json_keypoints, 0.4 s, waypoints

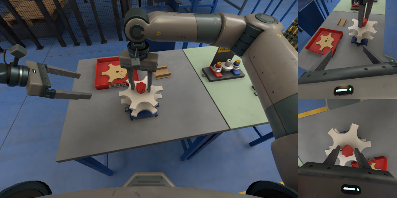R 506 36 1019, 0 0 -100, 18 98 0, 62. L 486 275 1057, 42 -60 -68, -82 -57 0, 128. Base. Head 0 53. Camera 129 3 1439, 60 0 -80, 0 -100 0
{"right": {"points": [506.2, 36.0, 1138.8, 498.7, -3.8, 1018.7, 513.6, 76.6, 1018.9]}, "left": {"points": [435.0, 347.1, 1138.6, 425.0, 232.3, 1057.4, 546.0, 316.9, 1057.2]}, "base": [0.0, 0.0, 0.000], "head": [0.000, 0.924]}

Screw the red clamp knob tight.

{"right": {"points": [506.0, 36.3, 1138.7, 502.3, 16.0, 1018.7, 509.7, 57.1, 1018.8]}, "left": {"points": [434.9, 347.1, 1138.7, 424.9, 232.3, 1057.6, 545.9, 316.9, 1057.4]}, "head": [0.001, 0.923]}
